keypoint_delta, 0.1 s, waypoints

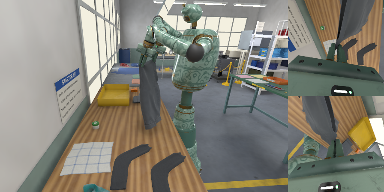R 75 170 1208, -31 94 14, -85 -34 40, 4. L -13 173 1018, -30 94 15, 85 34 -40, 9. Base. Camera 1518, 1 36 93, 100 -2 0

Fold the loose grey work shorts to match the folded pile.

R500499501497500502505503498 L501499502495499500503502497
